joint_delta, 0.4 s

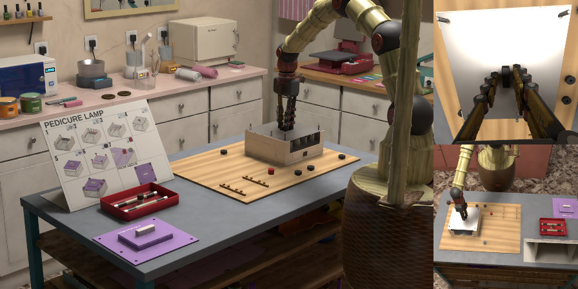R joints 24 28 27 73 0 52 -107, 645 -275 130, 1 0 -100, -99 14 -1, 28. Torso joints 264. Base. Camera -692 1731 844, 61 -73 -31, -77 -64 0

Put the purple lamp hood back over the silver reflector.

R494474485505494538510503
